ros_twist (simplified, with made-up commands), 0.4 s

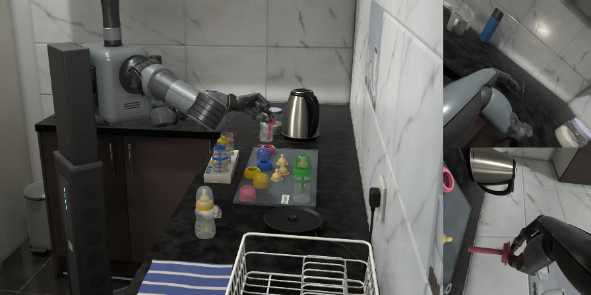R 504 -303 201, 52 -72 -46, 85 39 35, 1, tips 18 34 123, 25 59 124, 6 45 64, -14 42 57. L 476 168 108, 95 -20 -26, -21 -98 0, 68, tips 16 -4 124, 27 -88 125, 6 -89 125, -13 -40 67. Base. Camera -650 -1837 727, 50 81 -32, 85 -53 -1

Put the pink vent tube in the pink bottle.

right_twist: {linear: {x: -0.088, y: 0.168, z: 0.021}, angular: {x: -0.08, y: -0.11, z: -0.04}}
right_gripper: {position: 0.000}
right_thumb: {thumb_x: -0.001, thumb_y: 0.005, thumb_z: -0.002}
right_index: {index_x: -0.001, index_y: -0.005, index_z: -0.003}
right_middle: {middle_x: 0.000, middle_y: 0.000, middle_z: 0.002}
right_ring: {ring_x: 0.000, ring_y: 0.000, ring_z: 0.004}
left_twist: {linear: {x: 0.000, y: 0.000, z: 0.000}, angular: {x: 0.00, y: 0.00, z: 0.00}}
left_gripper: {position: 0.068}
left_thumb: {thumb_x: 0.000, thumb_y: 0.000, thumb_z: 0.000}
left_index: {index_x: 0.000, index_y: 0.000, index_z: 0.000}
left_middle: {middle_x: 0.000, middle_y: 0.000, middle_z: 0.000}
left_ring: {ring_x: 0.000, ring_y: 0.000, ring_z: 0.000}
cmd_vel: {linear: {x: 0.000, y: 0.000}, angular: {z: 0.000}}
